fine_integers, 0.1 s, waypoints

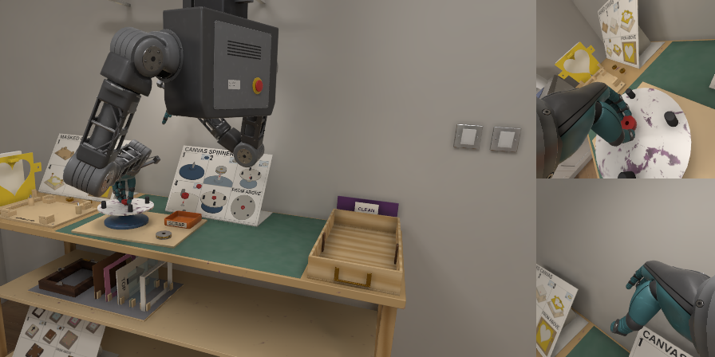R 514 -249 388, 52 6 -85, 50 -83 25, 48, tips 15 3 124, 15 90 125, 6 44 74, -10 40 66. L 441 22 99, 0 -1 -100, -100 3 0, 23, tips 15 -27 124, 24 -66 125, 6 -65 124, -10 -43 56. Base. Camera -767 862 533, 55 -81 -23, -82 -57 5
51443,-24877,38801,27941,8761,8047,4823,1526,347,12421,1481,8986,12538,592,4355,7383,-1007,4019,6612,44082,2170,9912,21894,-22468,111,2301,1477,-2718,12392,2378,-6557,12504,597,-6481,12444,-995,-4264,5587,0,0,0

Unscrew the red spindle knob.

51502,-24925,38841,27943,8900,8123,4744,1509,350,12479,1539,8991,12567,593,4356,7394,-1007,4024,6576,44193,2093,9905,29420,-11137,106,848,1865,-4358,11995,2253,-5711,12287,576,-6021,12287,-992,-4218,5595,6,21,-4
